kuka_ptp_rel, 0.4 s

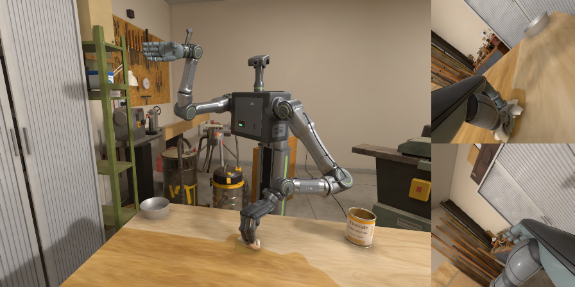R joints 86 0 103 -1 -101 98, 708 59 843, 59 79 -17, 80 -60 3, 114, tips 18 -13 147, 25 124 148, 5 125 149, -15 125 145, -33 123 122. L joints -7 42 112 32 -48 -2, 539 490 87, 28 14 -95, -94 26 -24, 0, tips 18 -47 149, 25 -63 151, 5 -61 149, -15 -57 145, -33 -60 130. Torso joints 695. Camera 1068 1073 645, -53 -82 -22, -84 54 0

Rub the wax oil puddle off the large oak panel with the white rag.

R: PTP_REL {A1 0.05, A2 -0.11, A3 0.00, A4 -0.11, A5 -0.03, A6 -0.04}
L: PTP_REL {A1 3.71, A2 -0.23, A3 -4.38, A4 1.89, A5 0.04, A6 -2.37}
L: GRIP(0.1)
